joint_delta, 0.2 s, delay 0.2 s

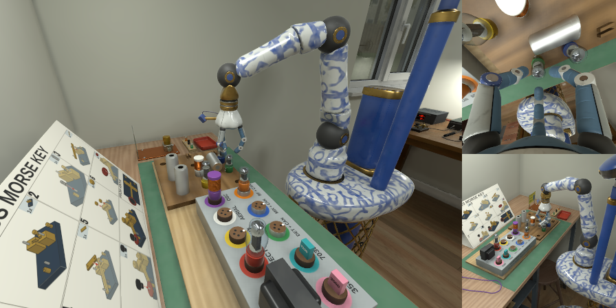R joints -5 10 -22 108 3 63 126, 440 -104 118, -1 -1 -100, -81 -59 2, 40, tips 0 -28 147, 24 14 146, -24 14 147. Torso joints 577. Base. Camera 704 531 434, -36 -83 -44, -92 39 1

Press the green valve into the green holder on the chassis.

R503527504540513436492494t500504500i497498500m504498500 B500500500
